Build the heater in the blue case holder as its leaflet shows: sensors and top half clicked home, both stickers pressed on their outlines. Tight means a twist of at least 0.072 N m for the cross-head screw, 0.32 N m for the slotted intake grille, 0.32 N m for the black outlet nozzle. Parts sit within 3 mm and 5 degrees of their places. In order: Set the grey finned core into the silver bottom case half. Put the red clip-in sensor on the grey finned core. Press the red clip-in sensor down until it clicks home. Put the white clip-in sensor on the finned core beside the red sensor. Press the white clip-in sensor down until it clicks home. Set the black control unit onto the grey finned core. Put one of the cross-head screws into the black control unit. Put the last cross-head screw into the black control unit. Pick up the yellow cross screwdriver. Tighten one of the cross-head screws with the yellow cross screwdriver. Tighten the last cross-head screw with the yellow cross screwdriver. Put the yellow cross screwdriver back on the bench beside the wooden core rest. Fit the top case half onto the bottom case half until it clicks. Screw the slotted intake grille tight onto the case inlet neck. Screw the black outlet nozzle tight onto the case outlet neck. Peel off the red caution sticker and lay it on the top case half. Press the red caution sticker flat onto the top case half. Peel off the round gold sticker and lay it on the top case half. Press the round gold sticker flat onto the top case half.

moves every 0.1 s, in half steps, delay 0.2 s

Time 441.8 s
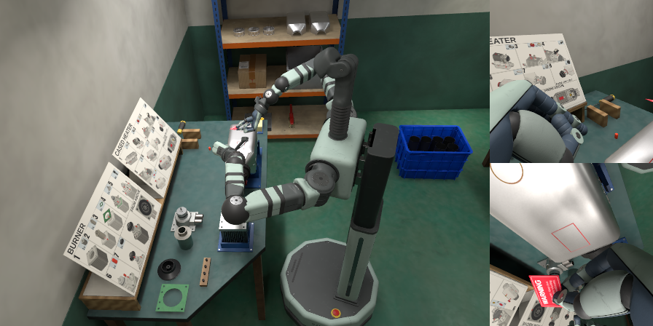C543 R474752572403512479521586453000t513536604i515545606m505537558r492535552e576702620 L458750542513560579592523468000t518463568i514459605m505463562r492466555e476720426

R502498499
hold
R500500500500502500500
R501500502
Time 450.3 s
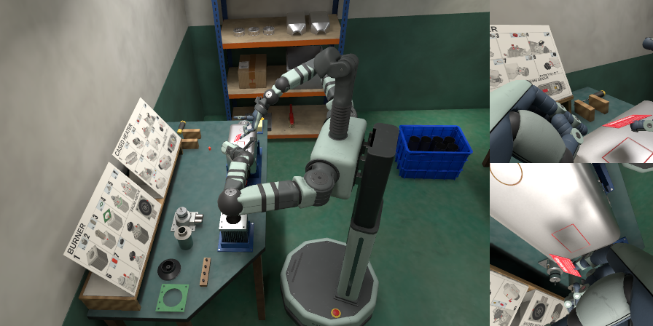C543 R475752572403512480520586453059t512490603i514587604m505536562r492534555e576702620 L466760553513559580592523468000t518463568i514459605m505463562r492466555e472724438

Ri500502500
hold
Ri500502500
Ri500501500
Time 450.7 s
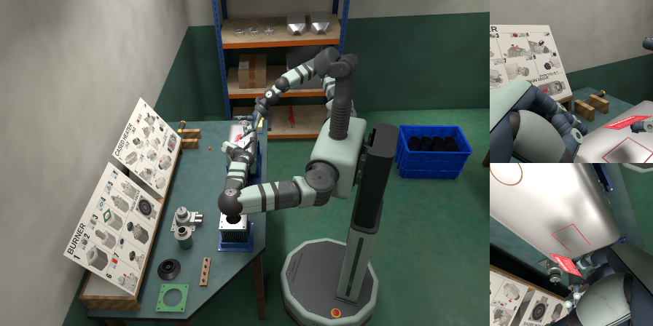C543 R475752572403512480520586453060t512490603i514589604m505536562r492534555e576702620 L466760553513559580592523468000t518463568i514459605m505463562r492466555e472724438

Ri500502500
hold
Ri500502500
Ri500501500
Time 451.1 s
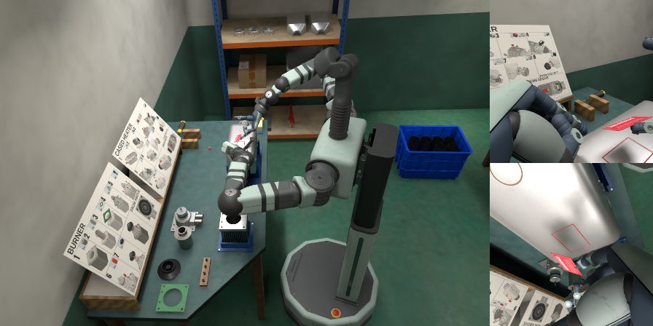C543 R475752572403512480520586453061t512490603i514590604m505536562r492534555e576702620 L466760553513559580592523468000t518463568i514459605m505463562r492466555e472724438

Ri500502500
hold
Ri500502499
Ri500501500
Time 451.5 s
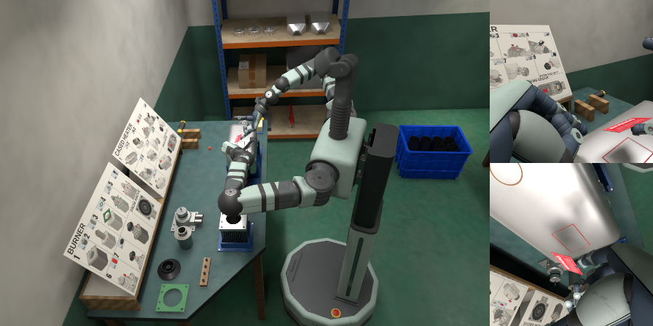C543 R475752572403512480520586453061t512490603i514591603m505536562r492534555e576702620 L466760553513559580592523468000t518463568i514459605m505463562r492466555e472724438

hold
hold
Ri500502499
hold
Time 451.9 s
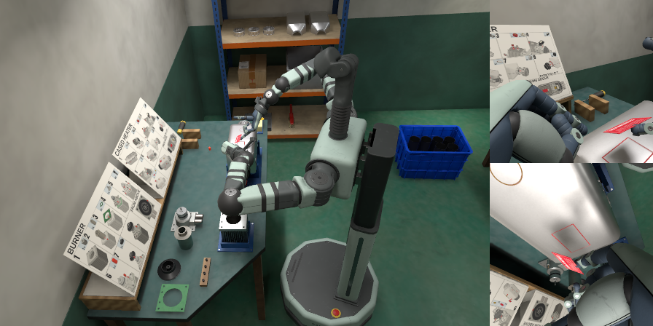C543 R475752572403512480520586453061t512490603i514591603m505536562r492534555e576702620 L466760553513559580592523468000t518463568i514459605m505463562r492466555e472724438

hold
Ri500502499
hold
hold
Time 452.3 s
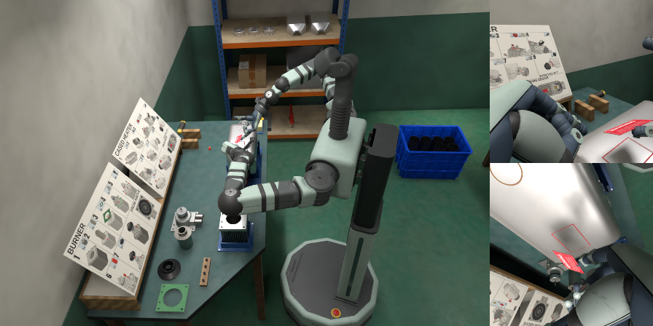C543 R475752572403512480520586453062t512490603i514593602m505536562r492534555e576702620 L466760553513559580592523468000t518463568i514459605m505463562r492466555e472724438

Ri500502499
hold
hold
Ri500501499
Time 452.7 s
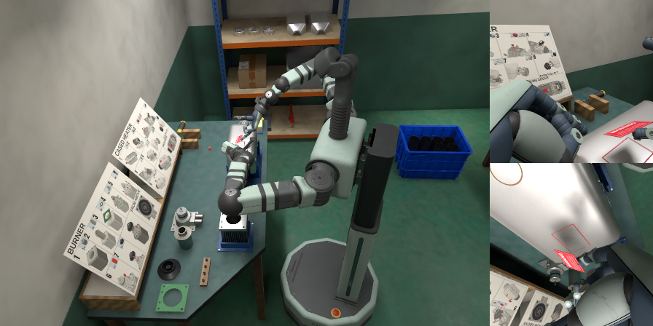C543 R475752572403512480520586453064t512490603i514596601m505536562r492534555e576702620 L466760553513559580592523468000t518463568i514459605m505463562r492466555e472724438

Ri500501499
hold
Ri500501499
Ri500501500
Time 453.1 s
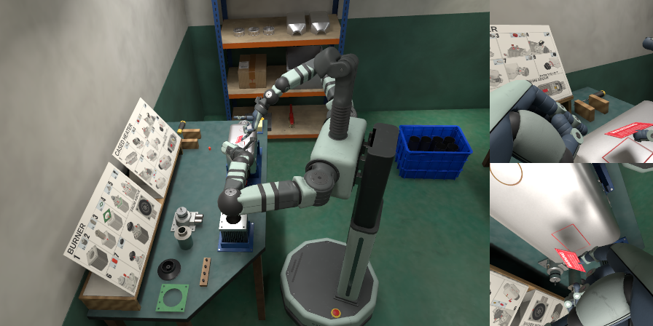C543 R475752572403512480520586453064t512490603i514597600m505536562r492534555e576702620 L466760553513559580592523468000t518463568i514459605m505463562r492466555e472724438

hold
hold
Ri500501499
hold
